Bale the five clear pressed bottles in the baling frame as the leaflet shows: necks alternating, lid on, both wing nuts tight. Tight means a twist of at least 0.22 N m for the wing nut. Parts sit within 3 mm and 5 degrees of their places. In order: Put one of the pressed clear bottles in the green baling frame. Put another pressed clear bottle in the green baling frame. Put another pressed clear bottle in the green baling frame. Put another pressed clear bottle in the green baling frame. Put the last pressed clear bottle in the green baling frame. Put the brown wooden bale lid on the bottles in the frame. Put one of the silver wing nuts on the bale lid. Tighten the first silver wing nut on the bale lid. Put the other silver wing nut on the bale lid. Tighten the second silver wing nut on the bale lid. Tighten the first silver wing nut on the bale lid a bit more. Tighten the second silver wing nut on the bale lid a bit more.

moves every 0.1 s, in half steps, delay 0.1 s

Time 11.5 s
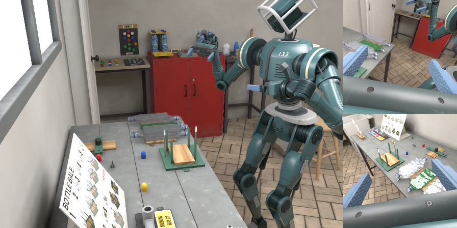C521 R533592699458532415409487540110e581644760 L587595575452516586588504548110e667633551

hold
B502502498
B508507494
B516515488
B524522483
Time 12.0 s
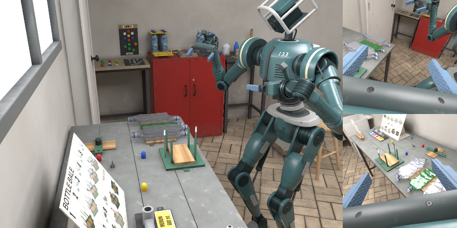C521 R533592698456531416410487542110e581644757 L584594573453516587588505547110e664633546

B530528479
B534531476
B536533474
B536532474
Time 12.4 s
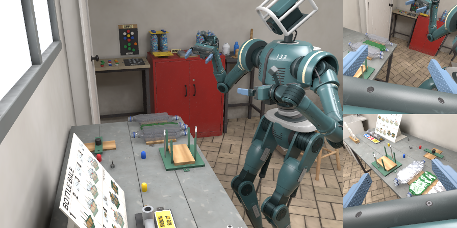C521 R529592689451532419413487547110e582644748 L574595561459516590591504541110e654633533

B533530476
B529526478
B523521483
B516515488
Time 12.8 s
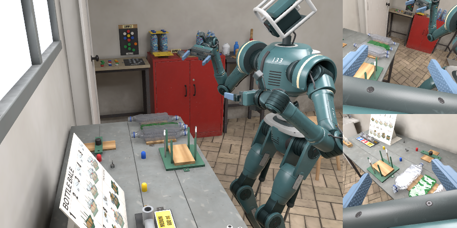C521 R525592680446532422416487553110e581644734 L560595549465516592594504535110e638633515

B507507494
hold
hold
hold
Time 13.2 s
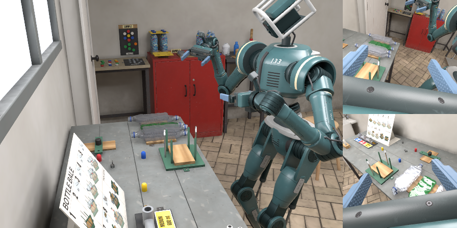C521 R524592678445532423417487554110e581644730 L557595547466516593594504533110e632633510

hold
hold
hold
R490508490500502492487
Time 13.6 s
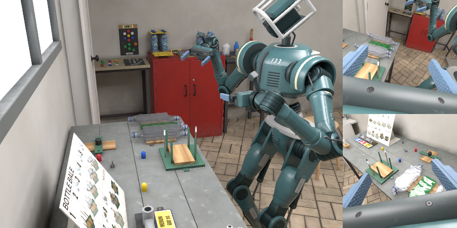C521 R524592678445532423417487554110e581644730 L557595547466516593594504533110e633633510

R481518477500504480500
R471528467502506470500
R465534461502506465500
R464540457504508463500
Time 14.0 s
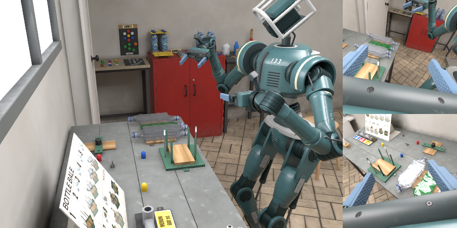C521 R518597672449543425418502557097e578638735 L557595547466516593594504533110e633633510

R464542454505512465500
R467546451506516466500
R470550451508518468500
R471554453512520469500
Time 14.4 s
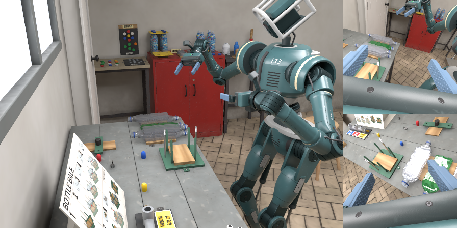C521 R511607662454559433427519566097e571626741 L557595547466516593594504533110e633633510

R473556454513522471500e446442502
R474558456516526476500e437472475
R477558456517526481500e432500452
R481558457520528483500
